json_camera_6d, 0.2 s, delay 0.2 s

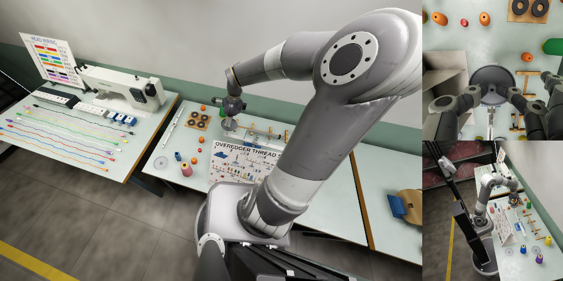R 102 -103 780, 1 51 86, 30 -82 49, 13, tips 0 -20 175, 30 95 176, 0 16 177, -30 94 176. Base. Camera 1568, 0 -51 -86
{"arm": {"position": [0.102, -0.103, 0.780], "rotation": [-0.953, -0.257, 0.161, 0.304, -0.818, 0.489], "gripper": 0.013, "thumb": [0.000, -0.020, 0.175], "index": [0.030, 0.095, 0.176], "middle": [0.000, 0.016, 0.177], "ring": [-0.030, 0.094, 0.176]}, "base": [0.000, 0.000, 0.000]}

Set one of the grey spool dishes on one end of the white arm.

{"arm": {"position": [0.099, -0.096, 0.804], "rotation": [-0.953, -0.258, 0.159, 0.303, -0.820, 0.485], "gripper": 0.000, "thumb": [0.000, -0.008, 0.169], "index": [0.030, 0.094, 0.176], "middle": [0.000, -0.004, 0.169], "ring": [-0.030, 0.094, 0.176]}, "base": [0.000, 0.000, 0.000]}
